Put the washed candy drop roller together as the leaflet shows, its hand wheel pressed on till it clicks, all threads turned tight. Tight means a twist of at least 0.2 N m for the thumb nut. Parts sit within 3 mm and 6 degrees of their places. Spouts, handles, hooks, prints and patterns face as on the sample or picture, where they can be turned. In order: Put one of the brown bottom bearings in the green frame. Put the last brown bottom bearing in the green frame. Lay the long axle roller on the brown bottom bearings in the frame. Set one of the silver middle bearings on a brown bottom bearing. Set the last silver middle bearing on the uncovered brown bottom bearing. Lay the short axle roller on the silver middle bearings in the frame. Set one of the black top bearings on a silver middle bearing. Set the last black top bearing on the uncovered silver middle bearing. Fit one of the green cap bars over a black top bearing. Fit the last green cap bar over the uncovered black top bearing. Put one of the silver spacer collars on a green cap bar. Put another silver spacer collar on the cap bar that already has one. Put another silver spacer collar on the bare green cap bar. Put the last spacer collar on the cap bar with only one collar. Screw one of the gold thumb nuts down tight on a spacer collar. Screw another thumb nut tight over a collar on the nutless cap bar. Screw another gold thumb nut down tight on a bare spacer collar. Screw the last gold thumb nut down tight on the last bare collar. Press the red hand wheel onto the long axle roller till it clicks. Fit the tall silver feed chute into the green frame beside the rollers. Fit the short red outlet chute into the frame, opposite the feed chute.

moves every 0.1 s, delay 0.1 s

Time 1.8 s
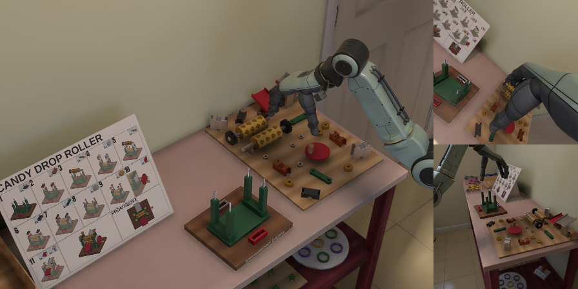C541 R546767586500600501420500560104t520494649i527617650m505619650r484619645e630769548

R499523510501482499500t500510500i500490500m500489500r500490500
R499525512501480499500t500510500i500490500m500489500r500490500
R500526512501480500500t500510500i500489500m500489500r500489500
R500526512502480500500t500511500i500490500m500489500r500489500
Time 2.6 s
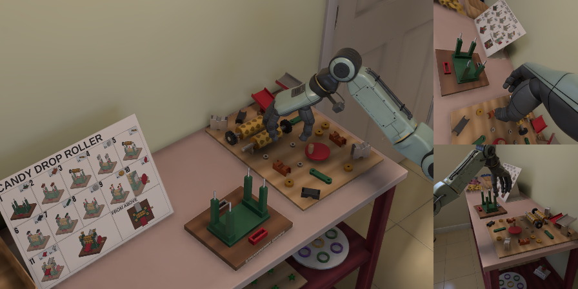C541 R546789596500600505400500503051t520520649i527590650m505590650r484591645e639773557

R500527512502480500500t500509500i500494500m500495500r500495500
R500526512501480500500t500508500i500494500m500495500r500495500
R500526511501480501500t500503500m500496500r500497500
R500527512502480501500i500498500m500499500r500497500
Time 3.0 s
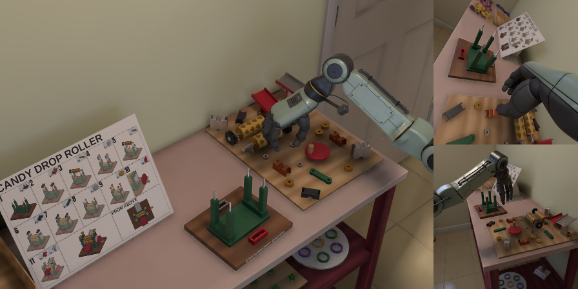C541 R545802602498600507404500471034t520529649i527582650m505583650r484583645e640771562

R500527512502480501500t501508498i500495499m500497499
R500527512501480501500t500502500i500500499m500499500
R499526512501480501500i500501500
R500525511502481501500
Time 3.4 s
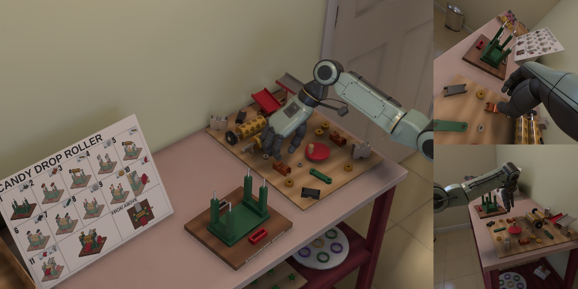C541 R545814607494600508418500443029t520532649i527580649m505581650r484582645e636764569

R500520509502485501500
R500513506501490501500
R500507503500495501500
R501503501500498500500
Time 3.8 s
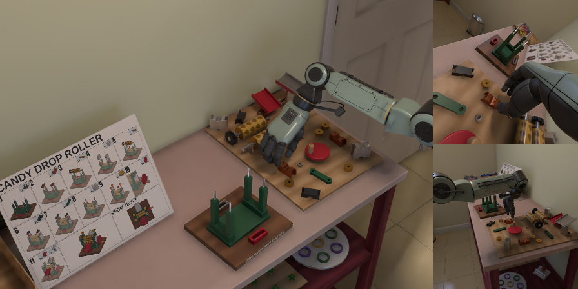C541 R545821610491599508429500430031t520531649i527581650m505581650r484582645e633757574

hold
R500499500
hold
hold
